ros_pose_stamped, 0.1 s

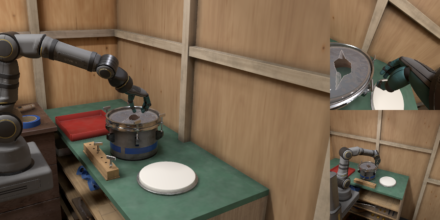R 489 -143 226, 11 24 -97, 95 -30 4, 17, tips 12 25 105, 20 55 105, 5 54 105. Base. Camera -51 -1180 618, 51 80 -32, 85 -53 2
pose: {position: {x: 0.4887, y: -0.1434, z: 0.2260}, orientation: {x: -0.797, y: -0.590, z: -0.116, w: 0.062}}
gripper: {position: 0.0171}
thumb: {thumb_x: 0.0124, thumb_y: 0.0249, thumb_z: 0.1047}
index: {index_x: 0.0200, index_y: 0.0547, index_z: 0.1053}
middle: {middle_x: 0.0054, middle_y: 0.0544, middle_z: 0.1050}
base: {forward: 0.0000, left: 0.0000, turn_left: 0.000}

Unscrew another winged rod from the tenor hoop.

pose: {position: {x: 0.4856, y: -0.1377, z: 0.2170}, orientation: {x: -0.890, y: -0.435, z: -0.128, w: 0.036}}
gripper: {position: 0.0181}
thumb: {thumb_x: 0.0122, thumb_y: 0.0241, thumb_z: 0.1049}
index: {index_x: 0.0197, index_y: 0.0553, index_z: 0.1057}
middle: {middle_x: 0.0054, middle_y: 0.0548, middle_z: 0.1051}
base: {forward: -0.0001, left: -0.0001, turn_left: 0.000}
